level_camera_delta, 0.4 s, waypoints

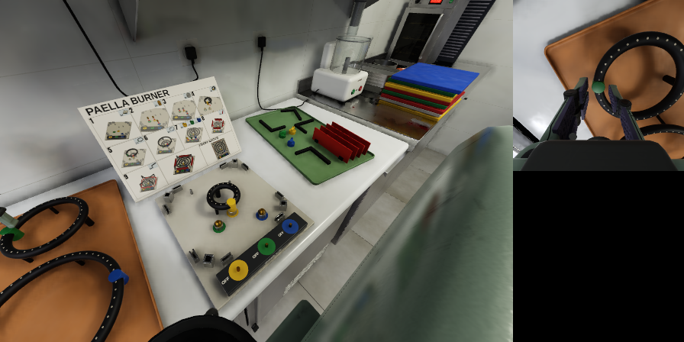R -628 405 249, 0 100 0, 96 0 29, 34. Base. Head -40 43. Camera 488, 0 68 73, 100 0 0

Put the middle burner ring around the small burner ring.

R500543498500500500500 B500500500
